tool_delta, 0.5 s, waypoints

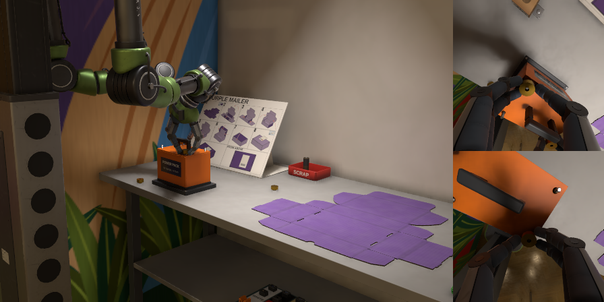R -128 339 1514, 1 100 1, 98 -1 -22, 21, tips 0 -21 146, 12 17 147, -12 18 147. L -155 340 1661, -1 100 0, 97 1 -25, 20, tips 0 19 145, 12 -18 146, -12 -18 146. Base. Camera 1285, 0 22 98, 100 -1 0

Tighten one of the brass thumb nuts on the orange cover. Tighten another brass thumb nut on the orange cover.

R501500499501499523480t500511497i500490497m500491498 L500501500499501524481t500483493i500514495m500515495 B500500500
